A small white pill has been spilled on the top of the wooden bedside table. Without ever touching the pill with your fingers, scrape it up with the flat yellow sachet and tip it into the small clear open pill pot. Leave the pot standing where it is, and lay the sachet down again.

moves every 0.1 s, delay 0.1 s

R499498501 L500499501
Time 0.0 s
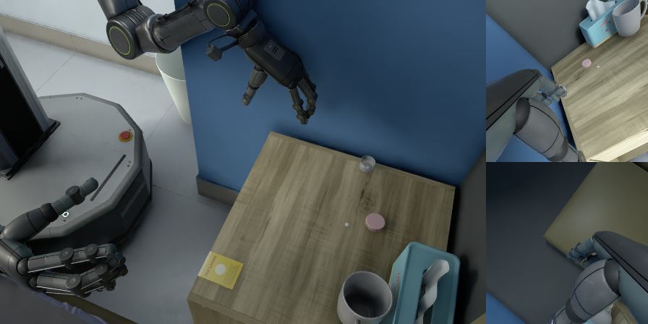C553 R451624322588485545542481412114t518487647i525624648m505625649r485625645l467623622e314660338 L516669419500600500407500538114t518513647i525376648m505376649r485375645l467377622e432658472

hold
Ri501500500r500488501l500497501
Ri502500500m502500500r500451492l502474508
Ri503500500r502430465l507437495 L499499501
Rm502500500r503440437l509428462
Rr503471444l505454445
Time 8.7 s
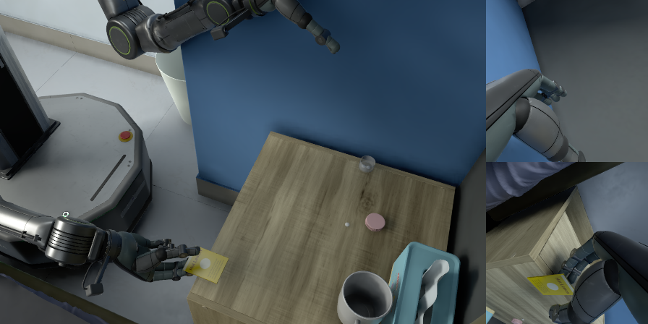C553 R472710347598506516493600503041t518513648i528571650m507573649r488548579l474547571e344676373 L540598400583520449481598508114t518513647i525376648m505375649r485375645l467377622e432658472

Ri500494500m500495500
Ri500494500m500495500
Ri500494500m500495500
Rm500495500
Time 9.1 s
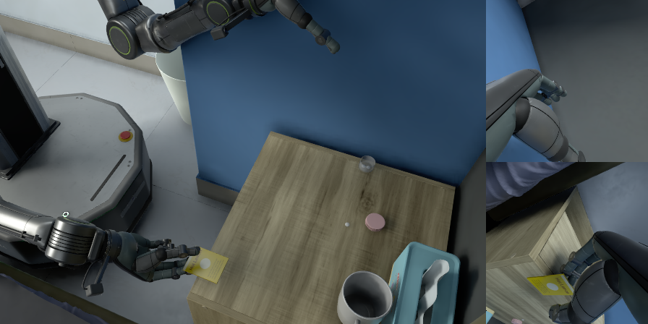C553 R472710347598506516493600503034t518513648i528564650m507566649r488548579l474547571e344676373 L540598400583520449481598508114t518513647i525376648m505375649r485375645l467377622e432658472

Rt500508499i500497499m500499499
Rt500514499i499496498m500498498r500500498l501500498
Rt500508500i500500499m500498500r500499500l501500500
Rt500507500i500501500m500497501r500500501
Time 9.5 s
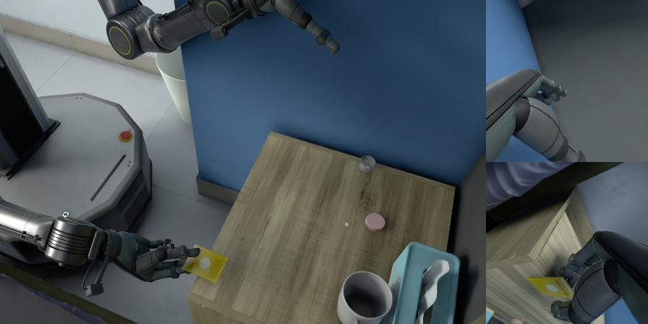C553 R472710347598506516493600503021t518522648i528559648m507563648r488548578l475547570e344676373 L540598400583520449481598508114t518513647i525376648m505375649r485375645l467377622e432658472

Rt500506500r500500501
Rt500509500
Rt500509500
Rt500508500
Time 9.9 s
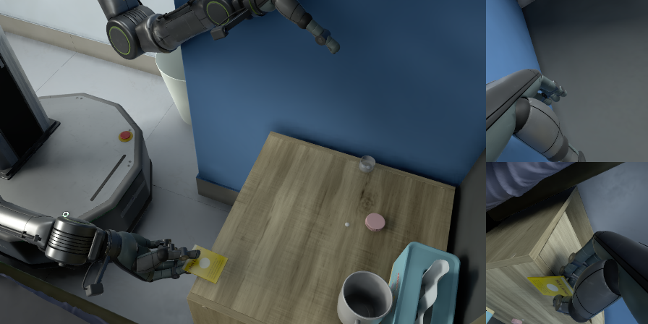C553 R472710347598506516493600503013t518530648i528560649m507561649r488548579l475547571e344676373 L540598400583520449481598508114t518513647i525376648m505375649r485375645l467377622e432658472

Rt500508500
Rt500507500
Rt500506500
Rt500506500
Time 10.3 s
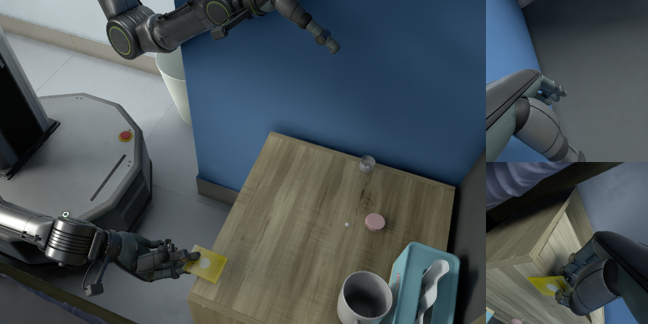C553 R472710347598506516493600503003t518539648i528560649m507561649r488548579l475547571e344676373 L540598400583520449481598508114t518513647i525376648m505375649r485375645l467377622e432658472

Rt500506500
Rt500501500i500501500
Rt500504498i500498499m500497498r500500499l500500499
R500497501t500504498i499497499m500496498r500500496l500500497
